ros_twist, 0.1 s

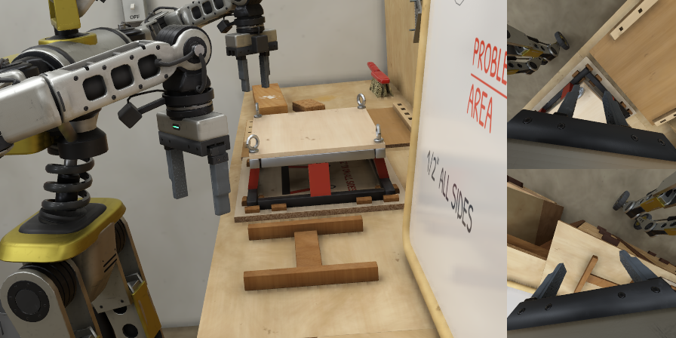R 360 -301 163, 0 0 -100, -77 64 0, 99. L 276 411 188, 0 0 -100, 69 73 -1, 43. Base. Camera 694 -1250 492, -25 93 -28, 97 23 -10

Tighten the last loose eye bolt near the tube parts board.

right_twist: {linear: {x: 0.000, y: 0.000, z: 0.000}, angular: {x: 0.00, y: 0.00, z: 0.00}}
right_gripper: {position: 0.099}
left_twist: {linear: {x: -0.036, y: 0.142, z: 0.044}, angular: {x: -0.04, y: 0.01, z: 1.22}}
left_gripper: {position: 0.043}
cmd_vel: {linear: {x: 0.000, y: 0.000}, angular: {z: 0.00}}
